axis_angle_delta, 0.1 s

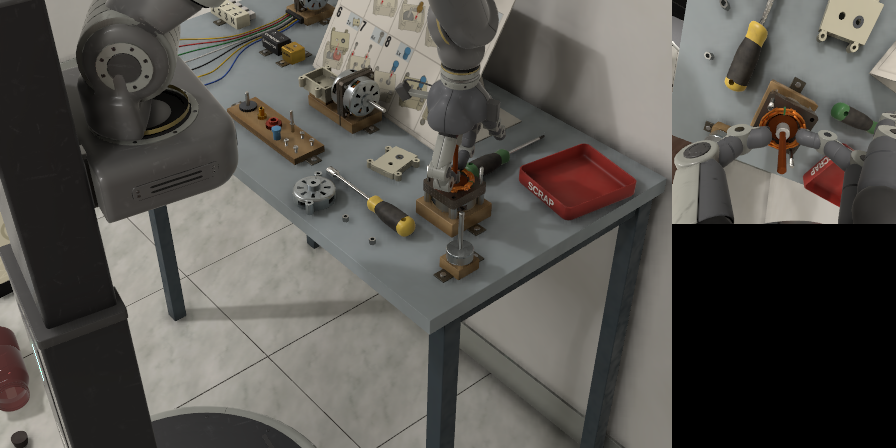R 540 -33 83, 0 0 -100, 82 57 0, 29, tips 0 -27 158, 30 123 159, 0 25 161, -30 125 157. Camera -217 -1133 1046, 34 70 -62, 88 -47 -4

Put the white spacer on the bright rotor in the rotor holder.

position: 0.1 0.0 0.0; rotation: -0.08 -0.60 0.80 0.1; gripper: 2.7; thumb: 0.0 0.2 0.0; index: 0.0 0.2 -0.2; middle: 0.0 -0.3 -0.1; ring: 0.0 0.0 0.0
